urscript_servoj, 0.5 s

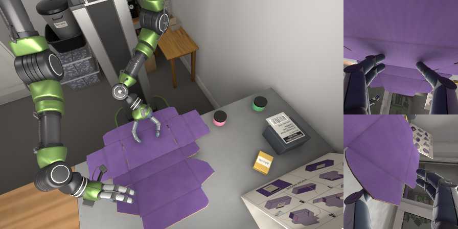R joints 9 23 50 32 -60 -82, 683 -146 122, 52 80 -31, 9 31 95, 67, tips 0 -44 146, 12 41 147, -12 41 147. L joints -56 -1 68 -54 -83 -5, 436 -17 22, 72 -13 -69, 9 99 -9, 66, tips 0 42 146, 12 -41 147, -12 -41 147. Torso joints 725. Base. Camera 847 -5 753, -54 15 -83, 38 92 -8
servoj([0.1633, 0.4039, 0.8791, 0.5605, -1.0536, -1.4363]) # right
rq_move(119) # right
set_thumb([0.000, -0.044, 0.146]) # right
set_index([0.012, 0.041, 0.147]) # right
set_middle([-0.012, 0.041, 0.147]) # right
servoj([-0.9740, -0.0096, 1.1914, -0.9457, -1.4451, -0.0824]) # left
rq_move(121) # left
set_thumb([0.000, 0.042, 0.146]) # left
set_index([0.012, -0.041, 0.147]) # left
set_middle([-0.012, -0.041, 0.147]) # left
set_torso([0.725])
set_base([0.000, 0.000, 0.0000])

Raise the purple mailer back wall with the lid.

servoj([0.2199, 0.3963, 1.0230, 0.6315, -1.2665, -1.5920]) # right
rq_move(125) # right
set_thumb([0.000, -0.040, 0.146]) # right
servoj([-0.9625, -0.0075, 1.1783, -0.9299, -1.4217, -0.0829]) # left
rq_move(122) # left
set_thumb([0.000, 0.041, 0.146]) # left
set_index([0.012, -0.042, 0.147]) # left
set_base([0.000, 0.000, 0.0002])
